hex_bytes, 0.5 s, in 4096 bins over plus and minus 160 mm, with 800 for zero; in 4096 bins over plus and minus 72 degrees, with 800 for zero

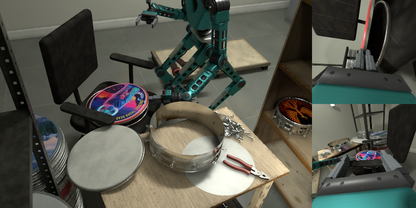R -45 849 1724, -25 7 -96, -97 -2 25, 94. L 0 1106 1299, -99 15 8, 15 99 0, 8. Camera 1628, 2 66 75, 100 -3 0

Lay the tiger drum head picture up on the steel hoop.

8008008008008008000008059F77F88B480680EFF5
